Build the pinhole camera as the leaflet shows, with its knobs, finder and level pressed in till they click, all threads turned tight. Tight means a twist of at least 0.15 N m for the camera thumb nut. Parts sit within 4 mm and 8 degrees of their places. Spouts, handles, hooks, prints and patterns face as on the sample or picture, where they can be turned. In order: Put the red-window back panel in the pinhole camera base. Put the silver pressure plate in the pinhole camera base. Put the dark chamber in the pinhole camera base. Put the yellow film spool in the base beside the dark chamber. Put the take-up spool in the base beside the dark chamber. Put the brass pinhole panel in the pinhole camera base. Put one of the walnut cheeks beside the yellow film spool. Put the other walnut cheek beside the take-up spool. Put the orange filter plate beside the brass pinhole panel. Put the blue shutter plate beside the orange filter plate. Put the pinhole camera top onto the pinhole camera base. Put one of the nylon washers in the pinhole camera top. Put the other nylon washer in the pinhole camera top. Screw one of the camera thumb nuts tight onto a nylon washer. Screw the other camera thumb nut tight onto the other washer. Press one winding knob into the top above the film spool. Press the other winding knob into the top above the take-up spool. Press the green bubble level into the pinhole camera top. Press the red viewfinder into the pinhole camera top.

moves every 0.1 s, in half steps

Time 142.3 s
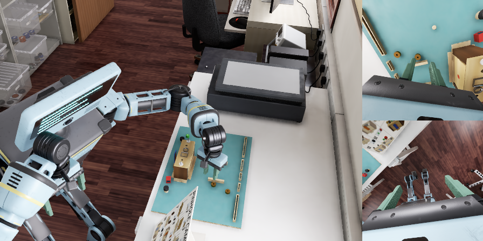C540 R422735435500600500438500421110e385716378 L538798517500600500419500559036e505753587

L518522495500450500500
L516520497500460500500e502500494
L512518497500470500500
L506514496500482498500
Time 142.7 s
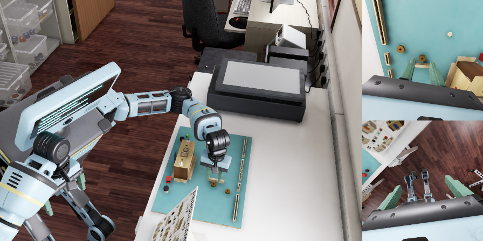C540 R422735435500600500438500421110e385716378 L542803516500600500406500534036e506754585

L502510500500492500500
L502504500500496500500
hold
hold
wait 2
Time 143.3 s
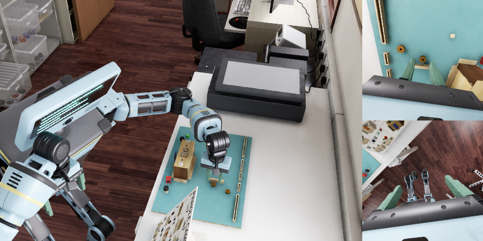C540 R422735435500600500438500421110e385716378 L542804516500600500405500531036e506754584

L500512500
L500526500
L500532500
L498528500
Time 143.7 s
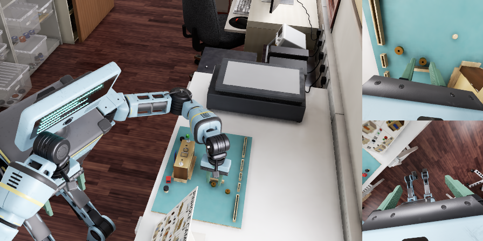C540 R422735435500600500438500421110e385716378 L542808516500600500405500531036e506756584

L500522500
L500516500
hold
hold
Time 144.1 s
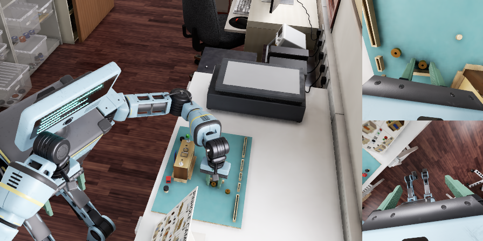C540 R422735435500600500438500421110e385716378 L542812516500600500405500531036e505757584

L500500500500500500464
hold
hold
hold
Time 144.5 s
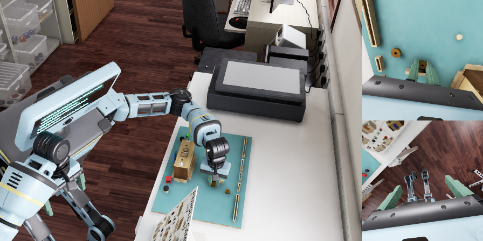C540 R422735435500600500438500421110e385716378 L542812516500600500405500531018e505757584

hold
hold
L500484500
L498468502
